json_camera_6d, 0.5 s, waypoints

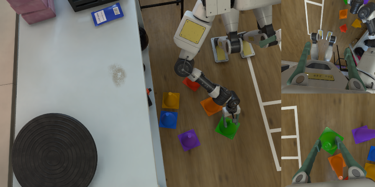R 583 194 1800, 21 65 73, -97 25 5, 52. L 638 -246 1306, 8 5 100, -98 18 7, 124. Camera 2087, -14 -32 -94
{"right": {"position": [0.583, 0.194, 1.800], "rotation": [0.146, 0.715, -0.683, -0.967, 0.249, 0.054], "gripper": 0.052}, "left": {"position": [0.638, -0.246, 1.306], "rotation": [0.179, 0.982, -0.061, -0.980, 0.183, 0.072], "gripper": 0.124}}

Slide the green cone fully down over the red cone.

{"right": {"position": [0.522, 0.128, 1.781], "rotation": [-0.379, 0.705, -0.600, -0.925, -0.297, 0.235], "gripper": 0.045}, "left": {"position": [0.638, -0.247, 1.306], "rotation": [0.179, 0.982, -0.062, -0.980, 0.183, 0.072], "gripper": 0.124}}
